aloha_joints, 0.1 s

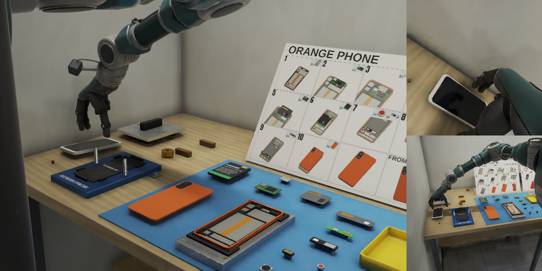R joints 82 70 -108 84 83 -29 9, 572 -402 61, -3 -2 -100, 98 17 -3, 80, tips 15 -1 124, 24 94 126, 6 94 125, -10 40 66, -22 39 60. Torso joints 748. Base. Camera -471 23 409, 77 -55 -31, -58 -81 1
[1.427, 1.222, -1.889, 1.464, 1.445, -0.508, 0.164, 0.84, 0.015, -0.001, 0.124, 0.024, 0.094, 0.126, 0.006, 0.094, 0.125, -0.010, 0.040, 0.066, -0.022, 0.039, 0.060, 0.748, 0.000, 0.000, 0.000]

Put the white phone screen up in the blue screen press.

[1.414, 1.206, -1.885, 1.440, 1.474, -0.496, 0.141, 0.83, 0.015, -0.001, 0.124, 0.024, 0.094, 0.126, 0.007, 0.095, 0.125, -0.010, 0.040, 0.067, -0.021, 0.039, 0.060, 0.748, 0.000, 0.000, 0.000]
